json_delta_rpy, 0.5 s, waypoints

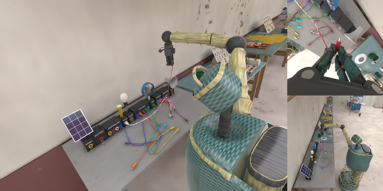R 746 -475 439, 3 -12 -99, 41 -90 12, 12. Base. Camera -153 532 976, 68 -51 -52, -66 -74 -14

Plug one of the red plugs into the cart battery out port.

{"arm": {"position": {"x": 4.8, "y": 14.4, "z": 134.3}, "rotation": {"roll": -2.6, "pitch": -0.1, "yaw": 41.9}, "grip": 0.00}, "base": {"forward": 0.2, "left": 0.0, "turn_left": 0.0}}
